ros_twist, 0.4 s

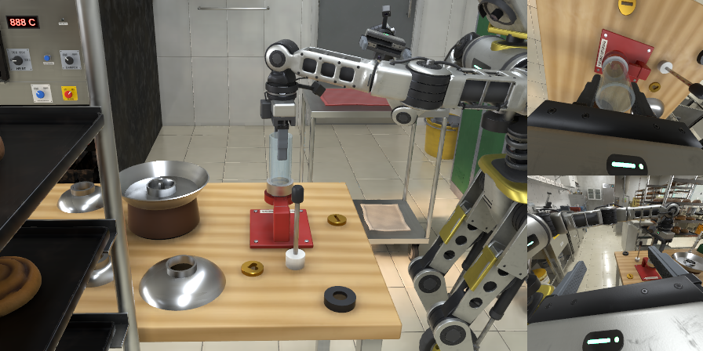R 329 -101 349, 9 99 -7, 96 -7 26, 110. L 612 226 191, 0 0 -100, -12 99 0, 51. Camera 624 1298 607, 2 -91 -41, -100 -3 0

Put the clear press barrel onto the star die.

right_twist: {linear: {x: 0.000, y: 0.000, z: 0.000}, angular: {x: 0.00, y: 0.00, z: 0.00}}
right_gripper: {position: 0.110}
left_twist: {linear: {x: 0.000, y: 0.000, z: 0.000}, angular: {x: 0.00, y: 0.00, z: -0.01}}
left_gripper: {position: 0.064}
